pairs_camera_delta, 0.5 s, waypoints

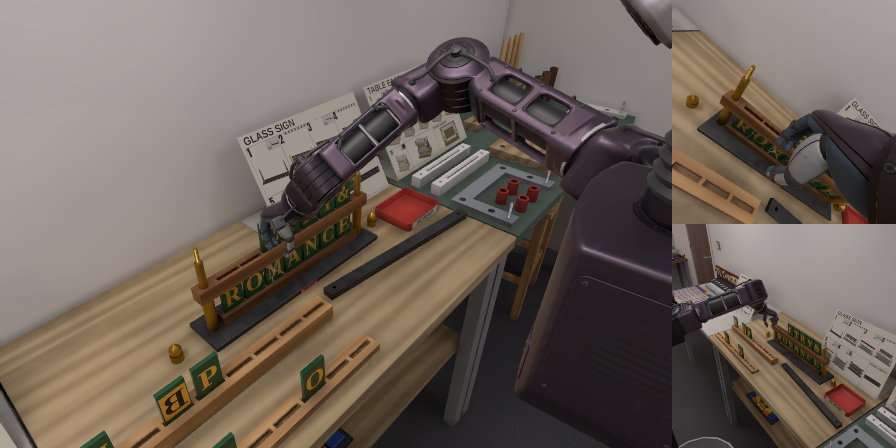R -103 43 842, 0 81 58, -71 -41 58, 28, tips 13 19 105, 20 59 106, 6 60 105, -8 33 56, -18 33 50. Base. Camera 729, -1 -82 -58

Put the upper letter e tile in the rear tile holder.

position x=-36 y=-68 z=+73 rotation rx=+0.0 ry=-1.2 rz=-1.8 grip=+1 thumb thumb_x=+0 thumb_y=+0 thumb_z=-1 index index_x=+0 index_y=+1 index_z=+0 middle middle_x=+0 middle_y=+0 middle_z=+0 ring ring_x=+0 ring_y=+1 ring_z=-1 little little_x=+0 little_y=+0 little_z=+0 | base forward=+0 left=+0 turn_left=+0.0
